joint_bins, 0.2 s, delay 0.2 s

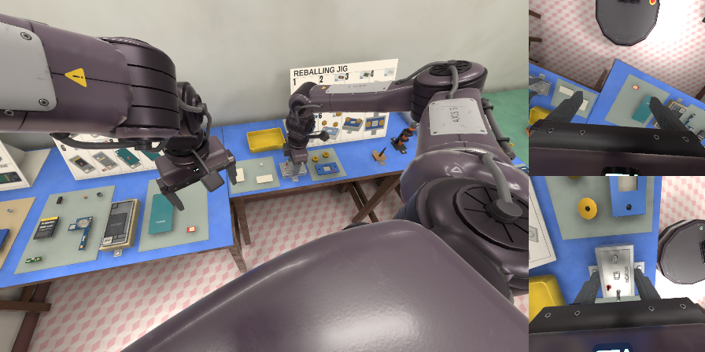R joints 84 62 -109 88 -66 -2 47, 468 -383 36, 0 0 -100, -93 35 0, 56. L joints 150 -5 -127 111 -29 42 -151, 372 -53 278, 0 0 -100, 0 100 0, 110. Torso joints 763. Camera 117 -40 662, 48 -29 -82, -52 -85 0

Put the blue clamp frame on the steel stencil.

127 146 139 134 119 127 183 217 128 128 128 128 128 128 128 255 128
